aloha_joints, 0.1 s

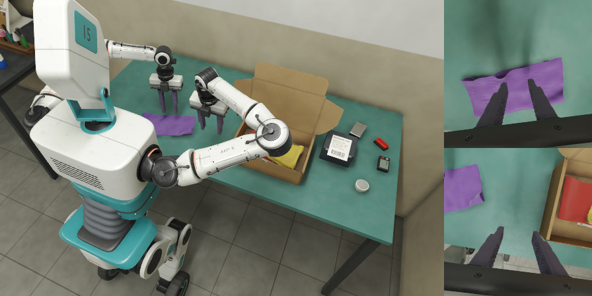R joints 133 57 -111 127 -69 86 -117, 362 -221 151, 12 2 -99, 5 -100 -1, 58. L joints 105 15 -105 82 113 -83 -99, 461 32 63, -11 -3 -99, 30 -95 0, 41. Torso joints 258. Base. Camera -360 -579 1018, 58 25 -77, 40 -91 1
[1.839, 0.254, -1.831, 1.438, 1.974, -1.444, -1.721, 0.32, 2.314, 0.999, -1.941, 2.217, -1.204, 1.494, -2.044, 0.45, 0.258, 0.000, 0.000, 0.000]

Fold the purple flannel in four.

[1.864, 0.191, -1.849, 1.435, 1.972, -1.407, -1.663, 0.31, 2.339, 1.052, -1.952, 2.168, -1.171, 1.576, -2.085, 0.44, 0.257, 0.000, 0.000, 0.000]
